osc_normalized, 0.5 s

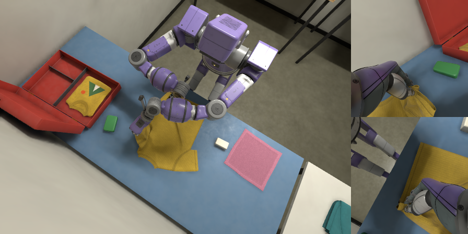R 306 -135 871, -21 -73 -65, 0 66 -75, 0, tips 15 41 125, 23 53 126, 4 53 125, -13 47 122. L 625 -176 915, 0 -14 -99, -99 14 -2, 0, tips 15 -40 124, 22 -51 126, 3 -48 126, -13 -47 122. Base. Camera 777 87 1899, -31 -11 -94, -53 84 8

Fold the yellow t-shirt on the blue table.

[-0.007, 0.024, -0.068, -0.169, -0.024, 0.030, 1.00, 0.000, 0.000, 0.000, 0.000, 0.000, 0.000, 0.000, 0.000, 0.000, 0.000, 0.000, 0.000, 0.000, 0.000, 0.000, 0.000, 0.000, 0.000, 0.99, 0.000, 0.000, 0.000, 0.000, 0.000, 0.000, 0.000, 0.000, 0.000, 0.000, 0.000, 0.000, 0.000, 0.000, 0.000]
